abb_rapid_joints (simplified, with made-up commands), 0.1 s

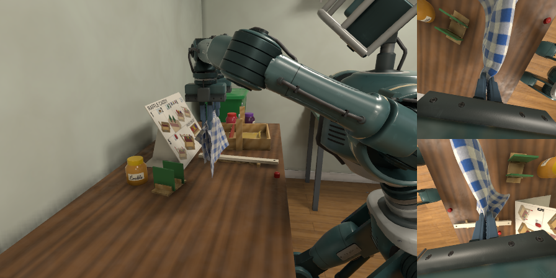R joints 108 36 -87 89 105 -104 -39, 480 -168 1055, 0 1 -100, 100 6 1, 3. L joints 117 11 -99 77 117 -92 -21, 470 4 1054, 0 -1 -100, -100 -7 0, 4. Torso joints 325. Base. Camera 286 742 1248, 23 -93 -30, -97 -23 -3
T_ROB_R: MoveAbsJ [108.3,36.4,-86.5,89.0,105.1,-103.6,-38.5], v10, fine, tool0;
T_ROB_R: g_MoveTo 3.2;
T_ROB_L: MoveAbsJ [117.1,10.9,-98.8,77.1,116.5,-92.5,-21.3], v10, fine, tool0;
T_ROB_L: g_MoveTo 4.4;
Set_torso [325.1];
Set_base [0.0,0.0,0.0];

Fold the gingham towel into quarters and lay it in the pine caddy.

T_ROB_R: MoveAbsJ [108.3,36.5,-86.5,89.1,105.1,-103.6,-38.6], v60, fine, tool0;
T_ROB_R: g_MoveTo 0.0;
T_ROB_L: MoveAbsJ [117.1,10.9,-98.8,77.2,116.5,-92.5,-21.1], v50, fine, tool0;
T_ROB_L: g_MoveTo 0.0;
Set_base [0.9,-10.0,0.0];
